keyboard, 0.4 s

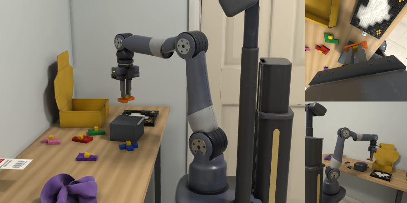R -117 430 1744, -1 100 0, 81 0 59, 15. Base. Camera 585, 0 26 97, 100 1 0

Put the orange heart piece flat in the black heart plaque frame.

> d7 f46 w87 e32 x15
